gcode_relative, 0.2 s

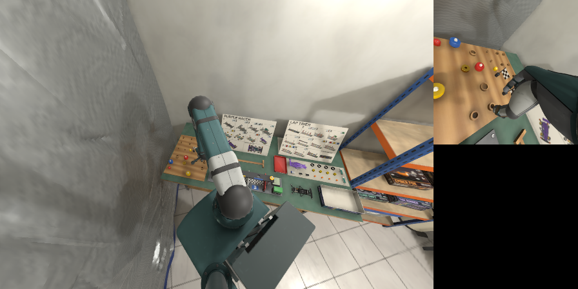R 502 -147 125, -1 -2 -100, 95 -32 0, 25, tips 15 19 124, 15 74 125, 7 44 74. Base. Camera -4 125 1053, 45 -38 -81, -65 -76 0

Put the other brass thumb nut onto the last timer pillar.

G91 G1 X39.4 Y40.0 Z-6.2 A-0.1 B0.0 C6.1 S24.5
